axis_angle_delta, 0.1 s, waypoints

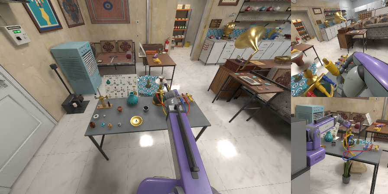R 746 -1 312, 70 32 -64, 41 -91 -1, 0, tips 17 38 104, 19 57 104, 7 33 70, -8 29 64, -17 31 57. Base. Camera 41 175 858, 76 4 -65, 5 -100 0

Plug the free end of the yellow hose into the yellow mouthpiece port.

position: 0.7 -3.8 1.3; rotation: -0.06 0.00 -1.00 11.3; thumb: 0.3 2.0 -1.5; index: 0.5 -2.0 -1.8; middle: 0.0 0.0 0.0; ring: 0.0 0.0 -0.1; little: 0.0 0.0 0.1
base: 0.0 0.0 0.0
